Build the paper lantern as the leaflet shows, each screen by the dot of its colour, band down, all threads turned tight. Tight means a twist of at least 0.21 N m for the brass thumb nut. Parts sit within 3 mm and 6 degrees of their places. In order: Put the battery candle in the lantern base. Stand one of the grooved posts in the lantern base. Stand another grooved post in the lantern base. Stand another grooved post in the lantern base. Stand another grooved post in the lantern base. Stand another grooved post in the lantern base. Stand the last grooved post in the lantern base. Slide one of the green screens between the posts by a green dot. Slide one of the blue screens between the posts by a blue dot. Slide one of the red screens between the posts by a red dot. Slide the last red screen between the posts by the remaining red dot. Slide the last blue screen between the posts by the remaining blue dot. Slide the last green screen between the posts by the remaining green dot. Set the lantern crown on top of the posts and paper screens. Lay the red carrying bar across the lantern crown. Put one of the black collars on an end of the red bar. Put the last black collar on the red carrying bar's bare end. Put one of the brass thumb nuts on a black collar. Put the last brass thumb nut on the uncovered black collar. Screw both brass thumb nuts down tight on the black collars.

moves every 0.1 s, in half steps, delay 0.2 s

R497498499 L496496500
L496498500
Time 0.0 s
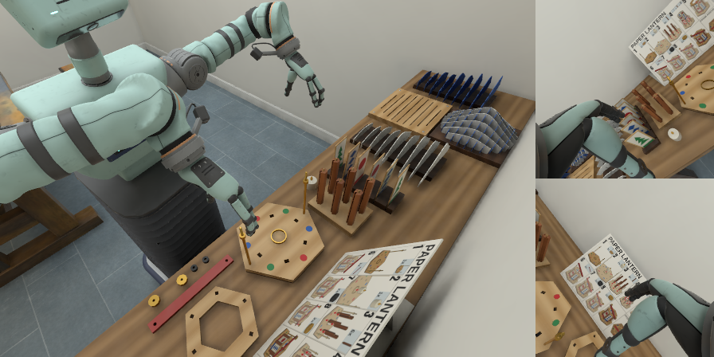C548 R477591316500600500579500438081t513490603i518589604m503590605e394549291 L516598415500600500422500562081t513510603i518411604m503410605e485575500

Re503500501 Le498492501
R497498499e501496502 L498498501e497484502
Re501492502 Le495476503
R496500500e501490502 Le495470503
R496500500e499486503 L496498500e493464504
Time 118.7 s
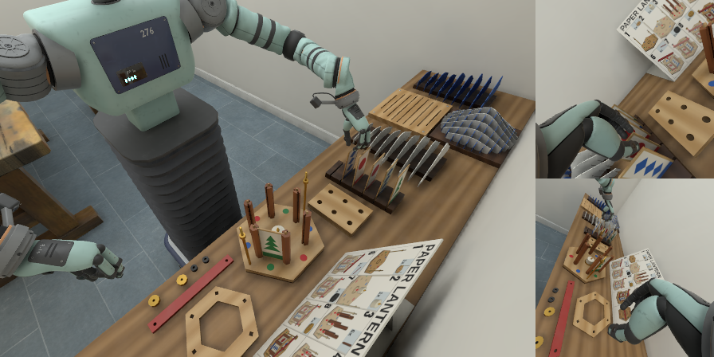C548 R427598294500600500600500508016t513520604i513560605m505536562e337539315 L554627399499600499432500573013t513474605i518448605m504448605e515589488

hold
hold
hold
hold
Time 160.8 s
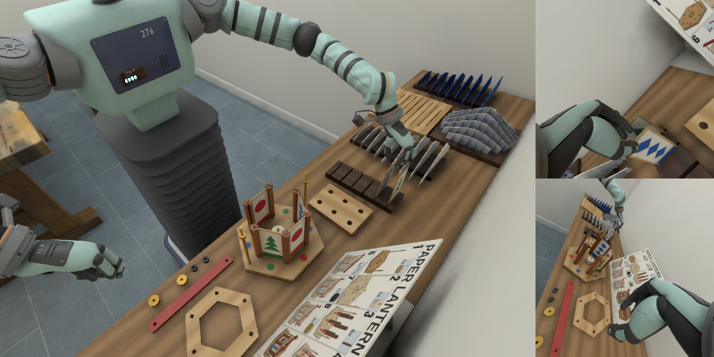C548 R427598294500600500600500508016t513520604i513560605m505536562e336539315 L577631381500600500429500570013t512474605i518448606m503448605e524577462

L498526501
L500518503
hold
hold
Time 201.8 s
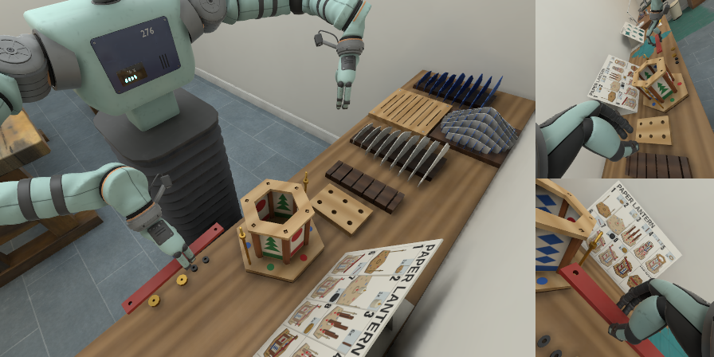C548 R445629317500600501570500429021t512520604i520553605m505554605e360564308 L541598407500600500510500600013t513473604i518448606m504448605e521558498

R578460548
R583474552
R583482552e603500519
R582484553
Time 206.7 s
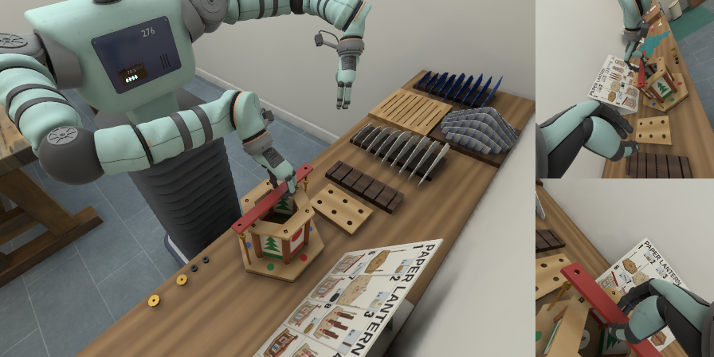C548 R499617349498600499571501430021t513521604i520554605m505554605e419564328 L542598407500600500510500600013t513473604i518448606m504448605e521558498

hold
hold
hold
R498488501
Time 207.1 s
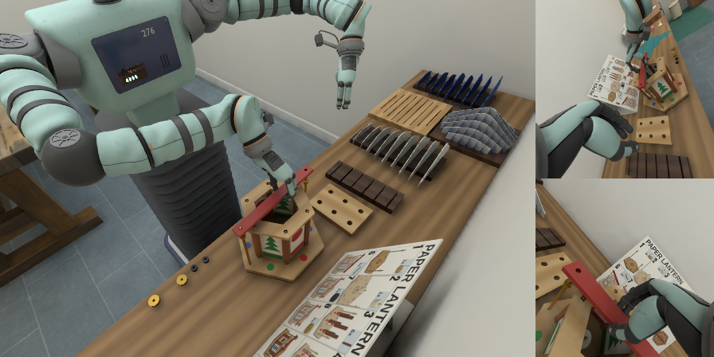C548 R499619349498600499571501430021t513521604i520554605m505554605e419565328 L542598407500600500510500600013t513473604i518448606m504448605e521558498

R498480501
R496476501
R496476501
R497484500
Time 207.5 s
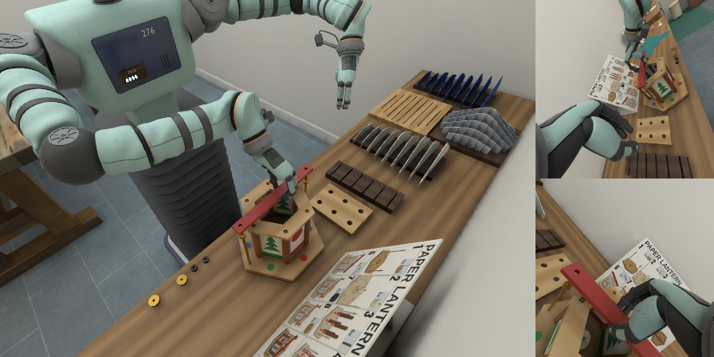C548 R499616350498600499571500430021t513521604i520554605m505554605e419563327 L542598407500600500510500600013t513473604i518448606m504448605e521558498

hold
hold
R497504500498500501500
R497512500497502500500t500520494i499491497
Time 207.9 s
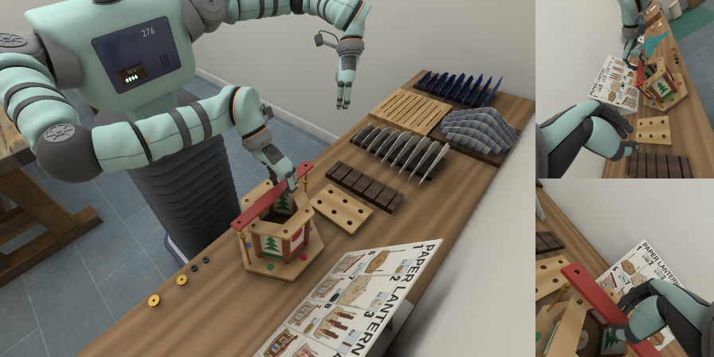C548 R499614349498600499571501430021t513521604i520554605m505554605e419563327 L542598407500600500510500600013t513473604i518448606m504448605e521558498

R497510500
R497506500
R497508500
R496512501
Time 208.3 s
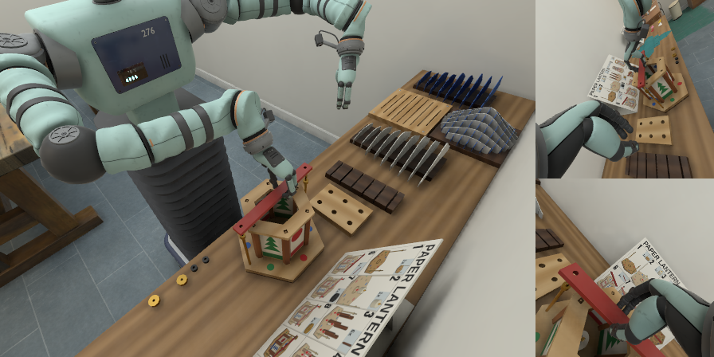C548 R499617349498600498570500429021t511521604i520554605m505554605e419564328 L542598407500600500510500600013t513473604i518448606m504448605e521558498

R496508501
hold
hold
Rt503519495i499492498m499490497
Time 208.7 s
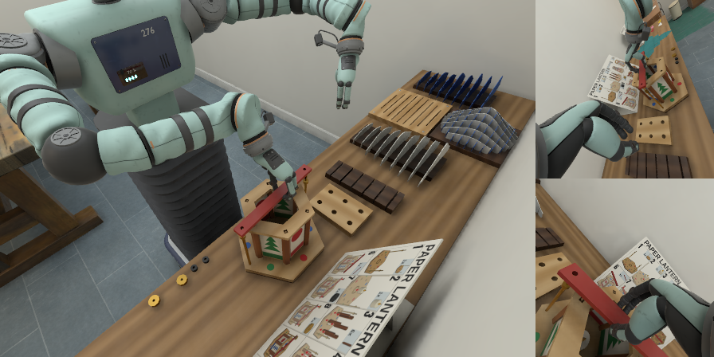C548 R499618349499600498570499429020t511521604i520553605m505554605e419565328 L541598407500600500510500600013t513473604i518448606m504448605e521558498

R496504501
R496498501
R497492500
R497492500
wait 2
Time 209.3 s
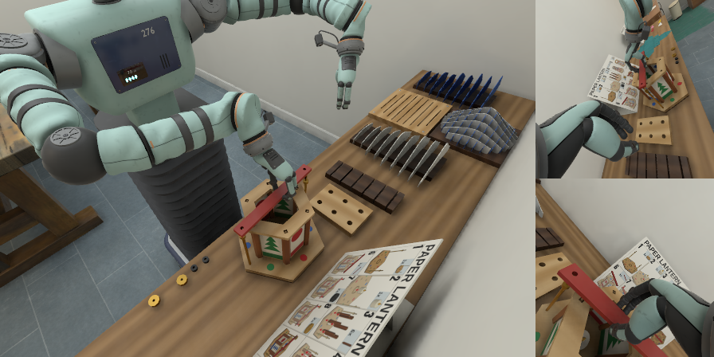C548 R499618349498600498571500429021t511521604i520554605m505554605e419565328 L542598407500600500510500600013t513473604i518448606m504448605e521558498

hold
hold
R497494502497504500500
R498492504493506498500
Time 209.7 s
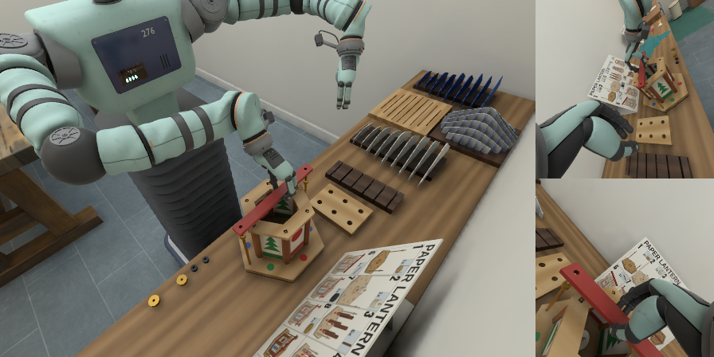C548 R499617349498600498571500429021t512521604i520554606m505554605e419564328 L541598407500600500510500600013t513473604i518448606m504448605e521558498

hold
R497500502
R496508501
R496512498
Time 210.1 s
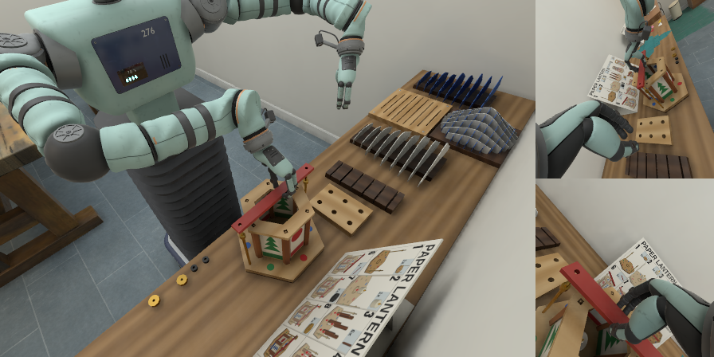C548 R500617350499600495569497427021t512521604i520554606m505554605e420564329 L542598407500600500510500600013t513473604i518448606m504448605e521558498

R497506500
hold
hold
R497510500t503520494i498491497m500489495e502502503
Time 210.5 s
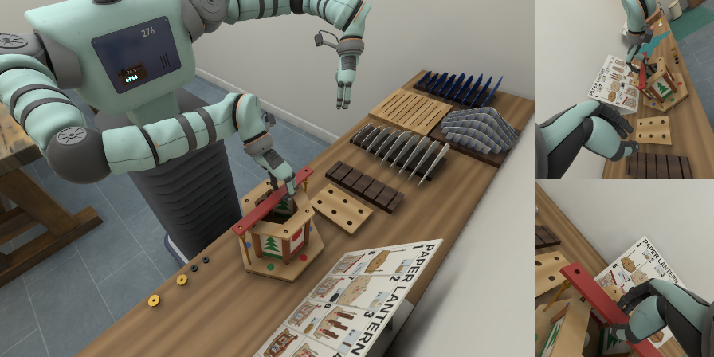C548 R499619350499600495569497427021t512521604i520554606m505554606e420565329 L541598407500600500510500600013t513473604i518448606m504448605e521558498

R497522500498500501500e506506508
R497526500
R497524500498502501500t502515496i499493498m500492497
R496514501t501505499i500498499m500497499
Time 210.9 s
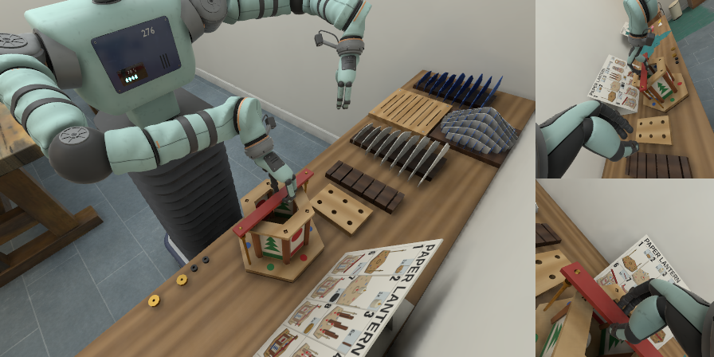C548 R500622350499600494569497427021t512521604i520554605m505554605e421566330 L541598407500600500510500600013t513473604i518448606m504448605e521558498

R496502501500500500500t500499500i500501500m500501500
Rt500499500i500501500m499501500
Rt500498500i500502500m500502500
Rt500498500i500502500m500502500
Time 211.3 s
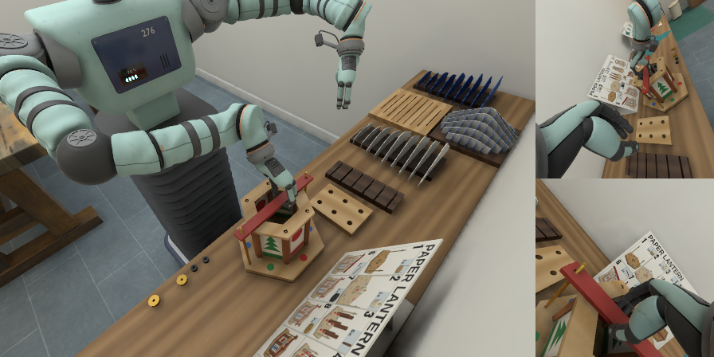C548 R499625350498600494568497427024t512519605i520555605m506555606e421568331 L542598407500600500510500600013t513473604i518448606m504448605e521558498

R497498500t500495500i500507500m500507500
Ri500507500m500507500
Rt501498500
hold
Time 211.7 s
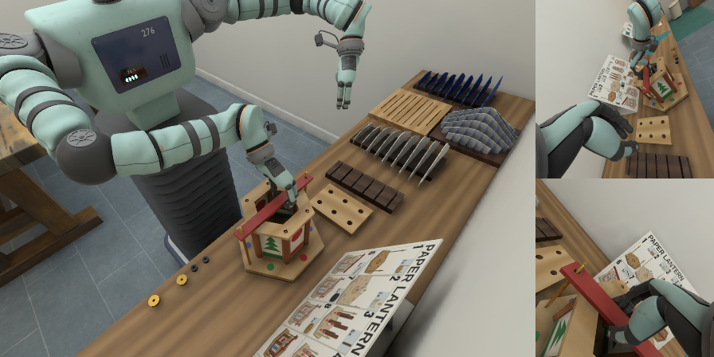C548 R499626350498600494568497427034t512515605i520561605m505561606e421568331 L542598407500600500510500600013t513473604i518448606m504448605e521558498

hold
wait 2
R494472499500498500500
R489448496t500503500i500497500m500497500
R462450487500494500500t500505499m500497499
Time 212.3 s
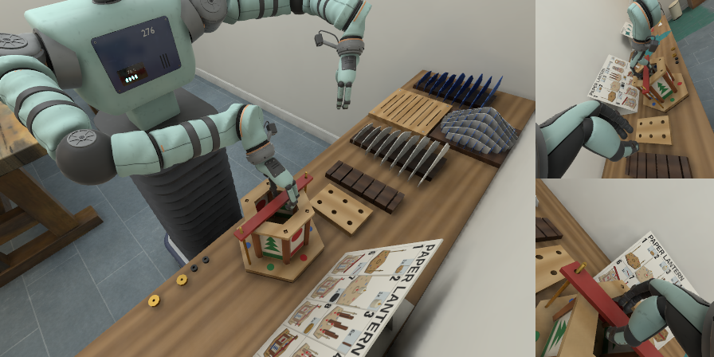C548 R499624350498600494569497427036t513515605i520563605m505564606e421567330 L542598407500600500510500600013t513473604i518448606m504448605e521558498

R432466477503488500500t500503500m500498500
R410490469503488500500t500506499i500497499m500497499
R400508466503490500500t500500501i500499500m500499500
R400516466503490500500t500499500i500501500
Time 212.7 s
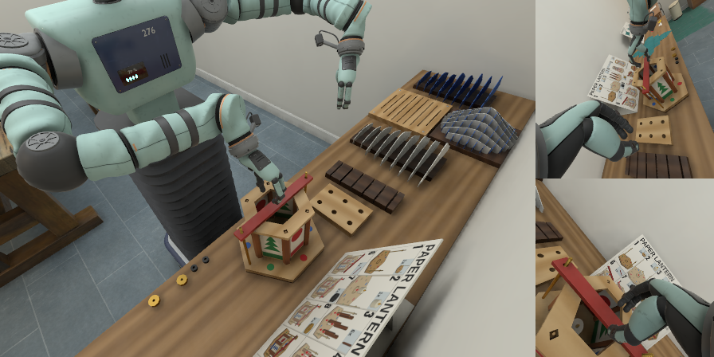C548 R487617345499600495573497432029t513519604i520560605m505561605e409563320 L542598407500600500510500600013t513473604i518448606m504448605e521558498

R401518468503488500500
R401520468502488503500i500501500m500501500e399498465
R401520468502490503500e397492471
R401522468503490500500e391496481
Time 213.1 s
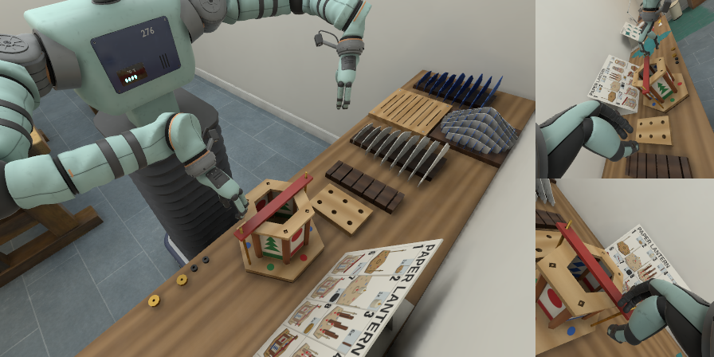C548 R466621338499600496579498439030t513518604i520561605m505560605e388564310 L541598407500600500510500600013t513473604i518448606m504448605e521558498

R401524468503490500500e390494489
R408538470501488502500e400498499
R421556473503488500500e414506506
R442574481503488500500
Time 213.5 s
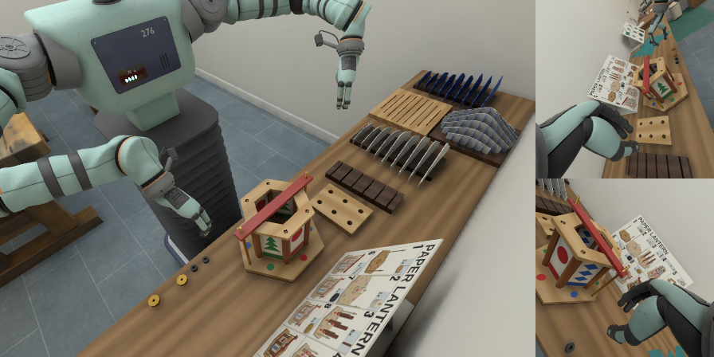C548 R446627331499600498584499445030t513518604i520561605m505561605e364563308 L541598407500600500510500600013t513473604i518448606m504448605e521558498

R463588488503488500500
R482598494502488499500
R493596498502490499500
R497582502500494500500e511548511
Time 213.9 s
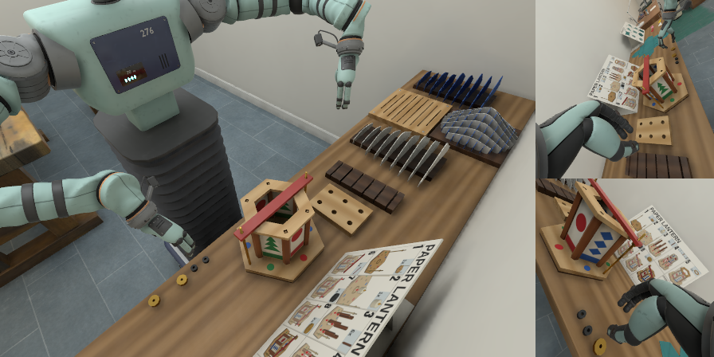C548 R437646328500600500588500453030t513518604i520561605m505561605e355571311 L541598407500600500510500600013t513473604i518448606m504448605e521558498

R497564502500496500500
R498534501
R498508501
hold
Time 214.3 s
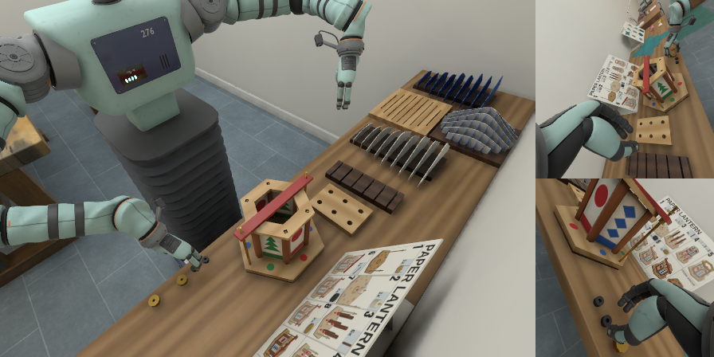C548 R437661328500600500590501457030t513518604i520561605m505561605e356579313 L541598407500600500510500600013t513473604i518448606m504448605e521558498

hold
R500512500
R502528499
R500532500
R500528500
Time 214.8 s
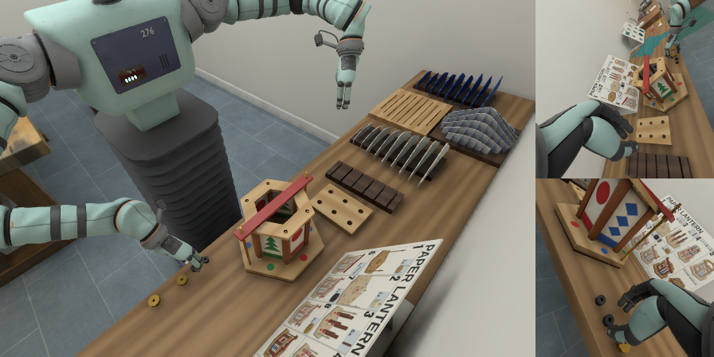C548 R437663328500600500590501457030t513518604i520561605m505561605e357581314 L541598407500600500510500600013t513473604i518448606m504448605e521558498

R498516501
hold
hold
Rt500502500i500498500m500498500
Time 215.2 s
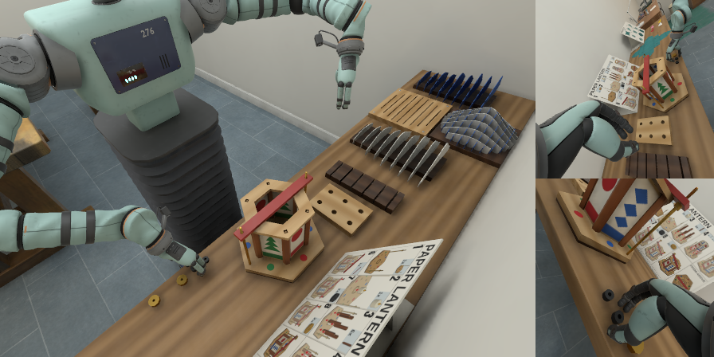C548 R437668328500600500590500457030t513518604i520561605m505561605e357584315 L541598407500600500510500600013t513473604i518448606m504448605e521558498

Rt500504500i500496500m500496500
Rm500496500
Rt500504500i500495500m500496500
Rt500503500i500495500m500496500
Rt500503500i500495500m500496500
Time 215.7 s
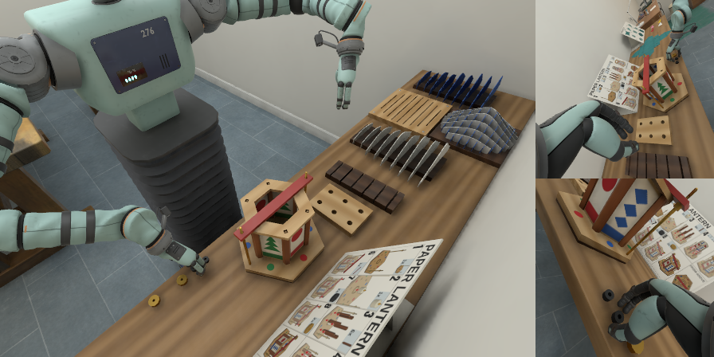C548 R437668328500600500590500457024t513521604i520559605m505557605e357584315 L541598407500600500510500600013t513473604i518448606m504448605e521558498

Rt500503500i500494500m500496500
Rt500503500i500494499m500496500
Rt500503500i500493499m500496500
Rt500503500i500494500m500496500
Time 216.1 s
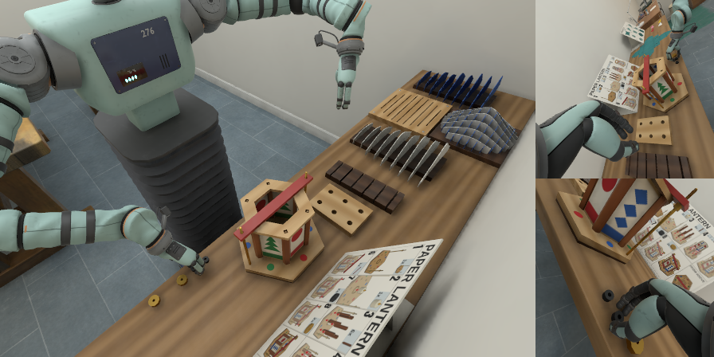C548 R437668328500600500590500457016t513525604i520555606m505552605e357584315 L541598407500600500510500600013t513473604i518448606m504448605e521558498

Rt500499500i499500500m500495500
Rt500502500i499499500m500499500
Rt500507498i499498499m500499499
hold
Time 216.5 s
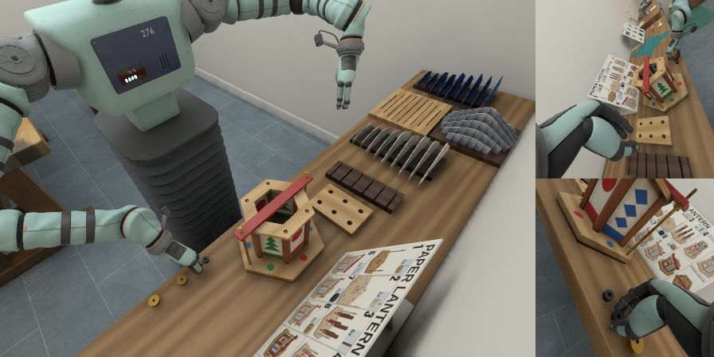C548 R437668328500600500590500457013t513525605i520551606m505549606e358584315 L541598407500600500510500600013t513473604i518448606m504448605e521558498

Rt500508498i499496499m500497499
hold
hold
R497474500500502500500
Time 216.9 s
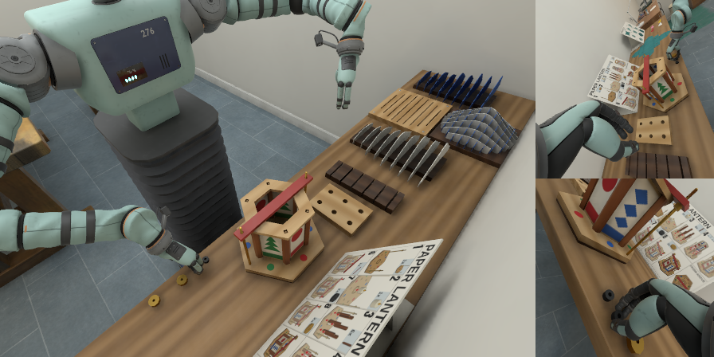C548 R437668328500600500590500457011t513527604i520551605m505549605e358584315 L541598407500600500510500600013t513473604i518448606m504448605e521558498

R502444496502504499500
R517420486502506499500e510448480
R537410479500506500500
R554410475500508500500
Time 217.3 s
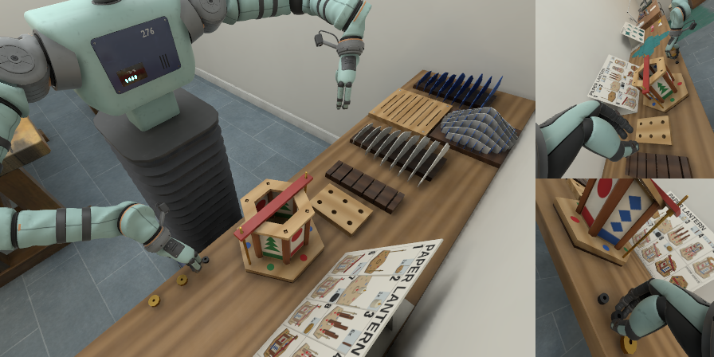C548 R438661327500600501589500455011t513527604i520551606m505549606e357578312 L541598407500600500510500600013t513473604i518448606m504448605e521558498

R564414475500508500500
R569416482500508500500
R569414492500508500500e561456491
R568414503500508500500
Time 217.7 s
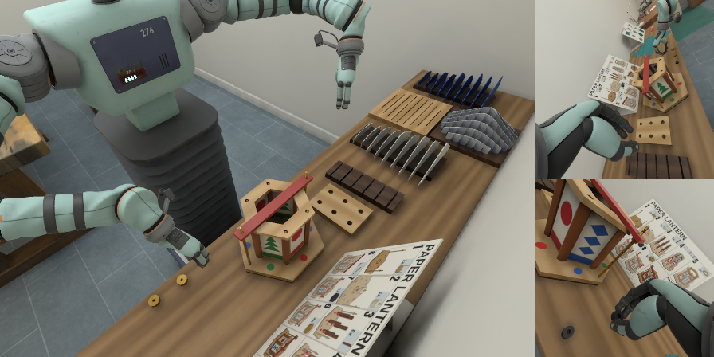C548 R451642321500600501586500450011t513527604i520551606m505549606e367568309 L541598407500600500510500600013t513473604i518448606m504448605e521558498

R568414513500508500500
R567416521500508500500
R565422525499508498500
R548458523
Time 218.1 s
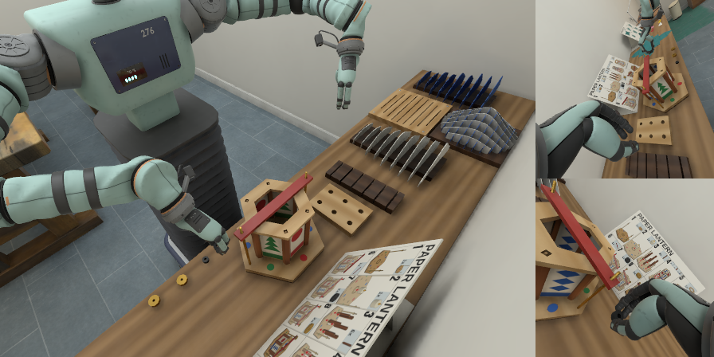C548 R466623323500600501583500444011t513527604i520551606m505549606e381559308 L541598407500600500510500600013t513473604i518448606m504448605e521558498

R528492516500502500500
R511502507500502500500
hold
hold
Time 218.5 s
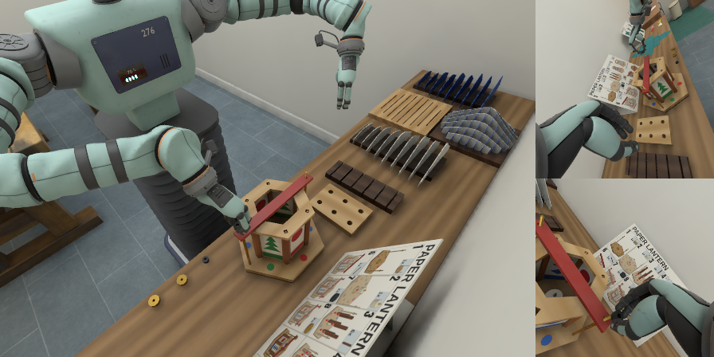C548 R476617327500600501581501442011t513527604i520551606m505549606e389557310 L542598407500600500510500600013t513473604i518448606m504448605e521558498

hold
R497500502495500496500
R497500502492500493500
R497500502494500495500
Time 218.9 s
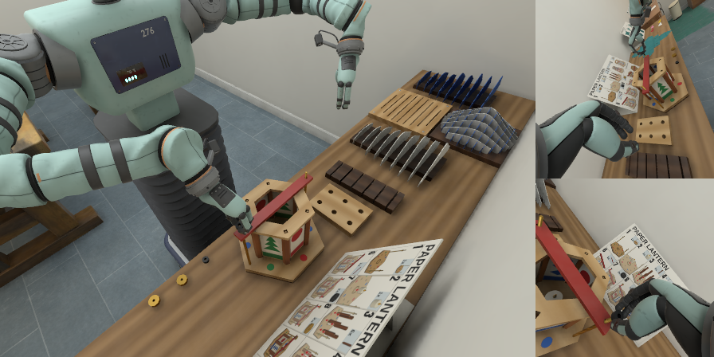C548 R476617327500600501581500441011t513527604i520551606m505549606e389557310 L541598407500600500510500600013t513473604i518448606m504448605e521558498

R496502501
R496508501
R497512500
R497508500
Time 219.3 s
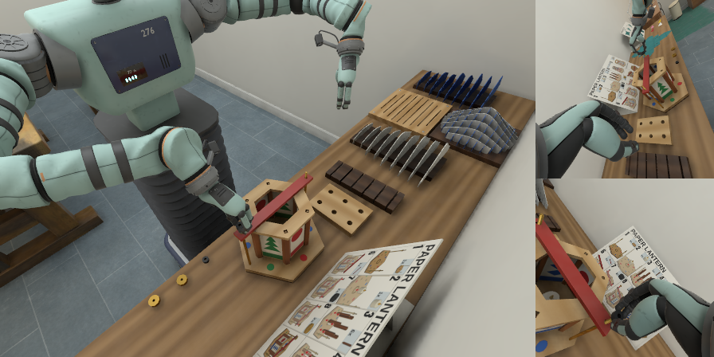C548 R476618327503600496581495441011t513527604i520551606m505549606e389559310 L542598407500600500510500600013t513473604i518448606m504448605e521558498

hold
hold
hold
R497504500
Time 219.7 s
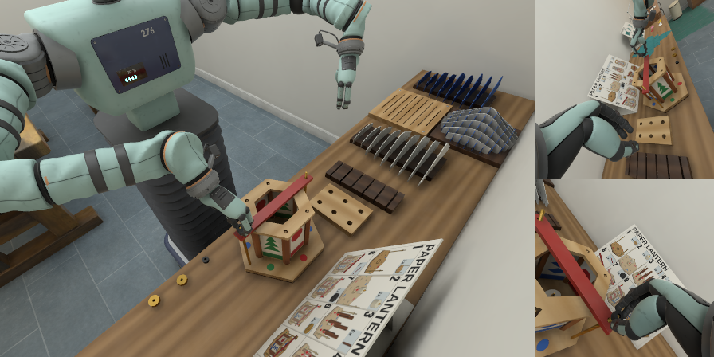C548 R476619327503600496581495441011t513527604i520551606m505549606e389560310 L542598407500600500510500600013t513473604i518448606m504448605e521558498

R498510501
R498514501
R497514500t500505499i500497499e504504502
Rt500502500i500499500m500499500
Rt500499500i500501500m500501500
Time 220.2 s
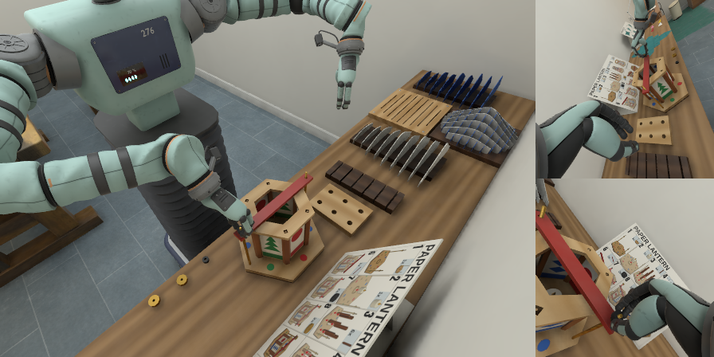C548 R476622327503600496581495441011t513527604i520551606m505549606e390562311 L542598407500600500510500600013t513473604i518448606m504448605e521558498

R497498502t500499500i500502500m500502500
Rt500498500i500502500m500502500
Rt500498500i500503500m500503500
Rt500495500i500506500m500507500
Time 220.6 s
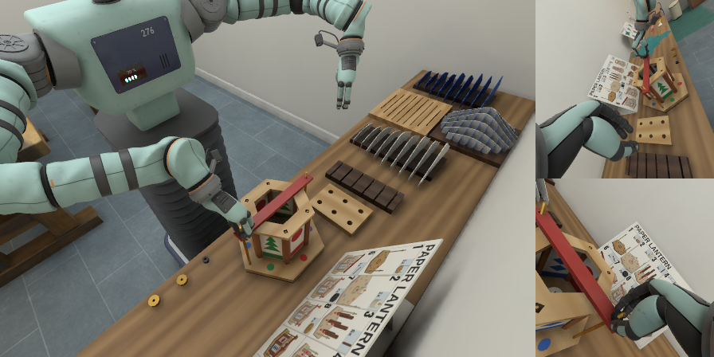C548 R476623327503600496581495441014t512525605i520553606m505551606e390562311 L541598407500600500510500600013t513473604i518448606m504448605e521558498

Ri500506500m500508500
hold
hold
hold
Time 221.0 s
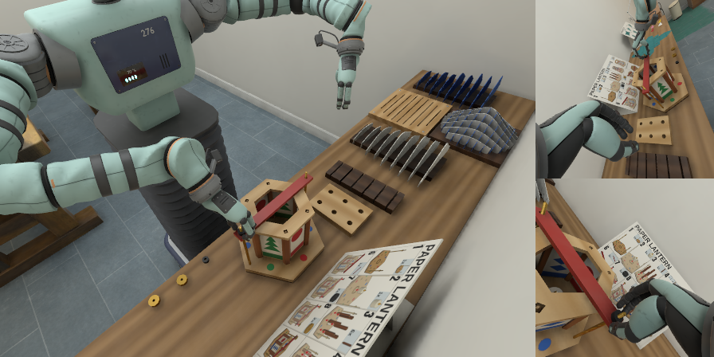C548 R476623327503600496581495441025t512521605i520558606m505558606e390562311 L542598407500600500510500600013t513473604i518448606m504448605e521558498

hold
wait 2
R497474500
R493454501t500498500i500501500m500501500
R472452504500496500500
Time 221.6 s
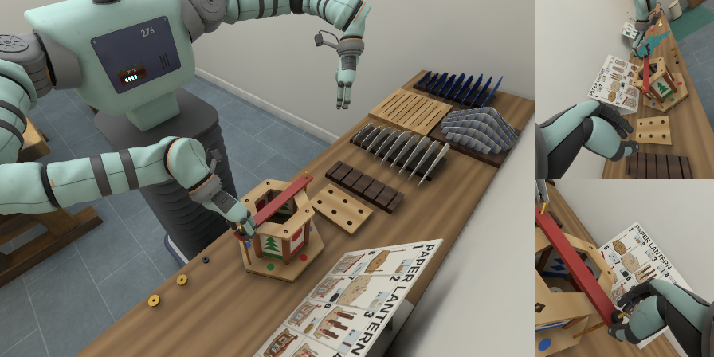C548 R476621327503600496581495441027t512520605i520560606m505560606e390560311 L542598407500600500510500600013t513473604i518448606m504448605e521558498

R449466509501492502500
R429496512503492500500m500500499
R417528514503494500500
R415546515502494503500
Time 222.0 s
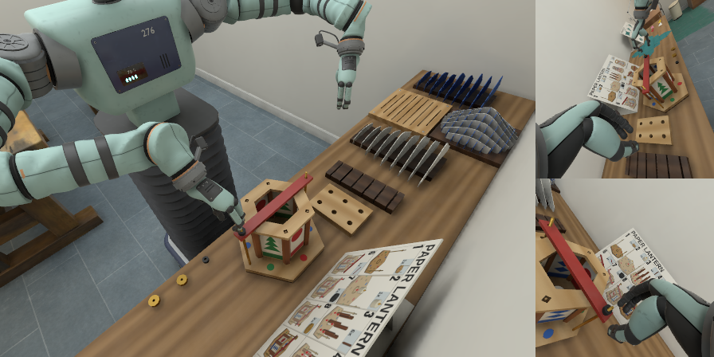C548 R467615329503600497583496445029t512518605i520561606m505560606e381556308 L542598407500600500510500600013t513473604i518448606m504448605e521558498

R421554516502492503500
R431564516501492502500
R443574511501492502500e462536507
R461584508502492503500e476542508
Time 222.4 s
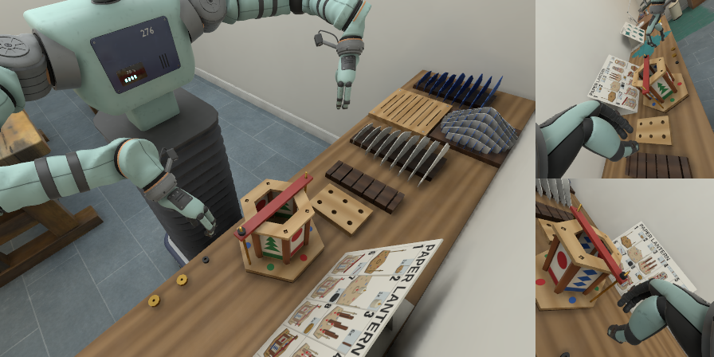C548 R450628332502600498586497450029t512518605i520561606m505560605e367562308 L541598407500600500510500600013t513473604i518448606m504448605e521558498

R476590506502494503500e489552511
R488594504501494502500e500554513
R496592501500494500500e507554515
R498576501500496500500
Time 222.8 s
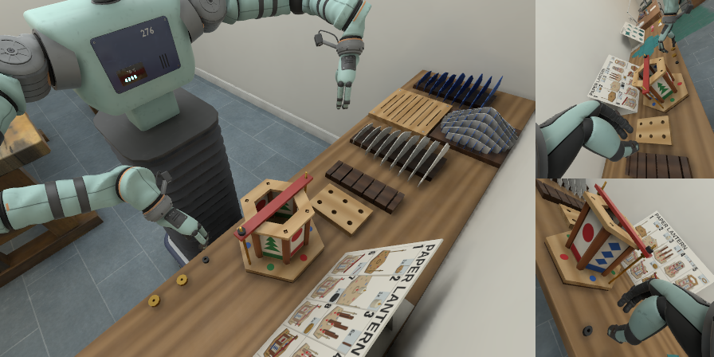C548 R444648334500600500589500454030t512518605i520561606m505560605e364573310 L541598407500600500510500600013t513473604i518448606m504448605e521558498

R498558501
R498530501502498499500
R498506501
R497498500
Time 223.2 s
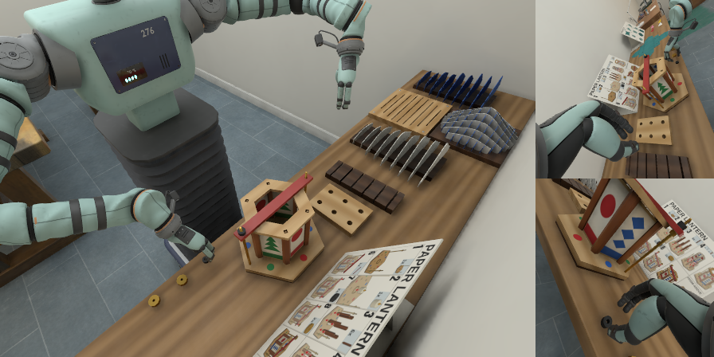C548 R444661334500600501590500456030t512518605i520561606m505560605e365581313 L541598407500600500510500600013t513473604i518448606m504448605e521558498

hold
R497500500
R499512498498500501500
R499526498
R497530500
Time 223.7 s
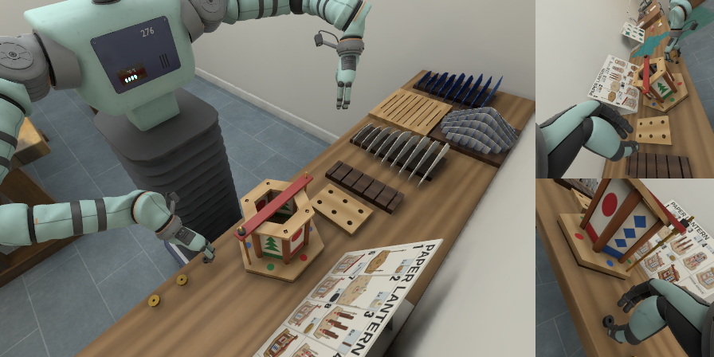C548 R444662334500600501590500457030t512518605i520561606m505560605e365582313 L541598407500600500510500600013t513473604i518448606m504448605e521558498

R498526501
R498514501
hold
R497500500500502500500
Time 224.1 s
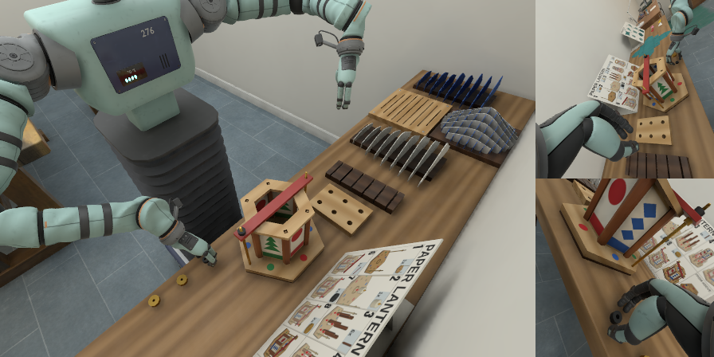C548 R444668333500600500590500457029t512518605i520560606m505560605e366586315 L541598407500600500510500600013t513473604i518448606m504448605e521558498

Rt501503500i500496500m500498501
Rt501505500i500494500m500496501
Ri500493500m500495500
Rt500505500i500492499m500494499
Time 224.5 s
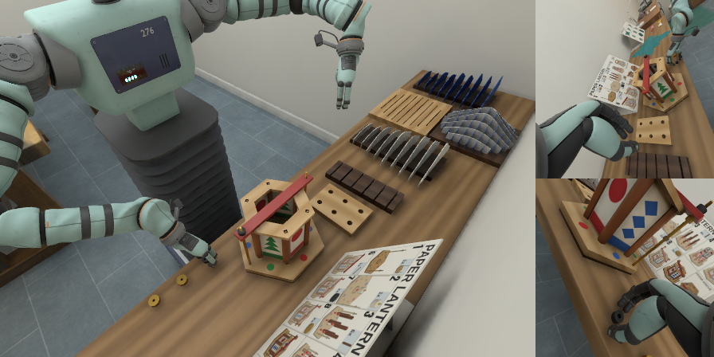C548 R444668333500600500590500456028t512519605i520560606m505559605e365586315 L541598407500600500510500600013t513473604i518448606m504448605e521558498

Rt500504500i500492499m500494499
Rt500504500i500492499m500495500
Rt500504500m500496500
Rt500499500m500496500
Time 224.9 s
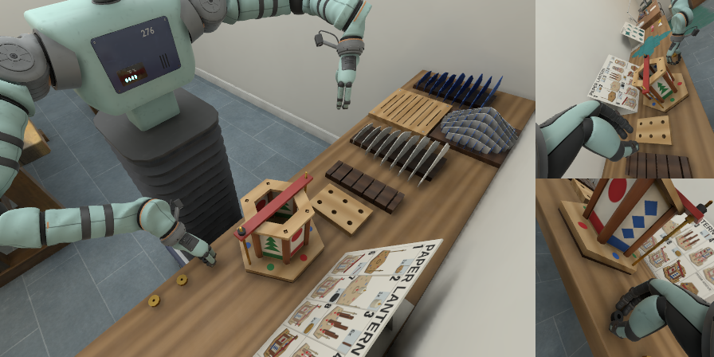C548 R444668333500600500590500456015t513525605i520551605m505553605e365586315 L541598407500600500510500600013t513473604i518448606m504448605e521558498

Rt500502499i499499499m500499499
Rt500507498i499497499m500498499
hold
hold
